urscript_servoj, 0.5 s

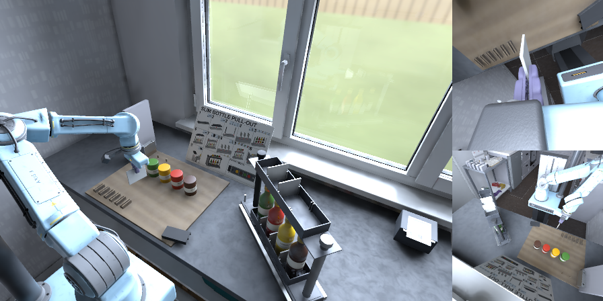R joints -90 59 -84 118 39 85 -35, 400 267 228, -1 1 -100, -20 -98 0, 2. Torso joints 588. Base. Camera -81 -438 886, 69 43 -58, 54 -84 1
servoj([-1.5719, 1.0214, -1.4666, 2.0512, 0.6808, 1.4882, -0.6075])
rq_move(246)
set_torso([0.588])
set_base([0.000, 0.000, 0.0000])

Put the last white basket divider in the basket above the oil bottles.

servoj([-1.3773, 0.8498, -1.5801, 2.1519, 0.5220, 1.4365, -0.7573])
rq_move(255)
set_torso([0.587])
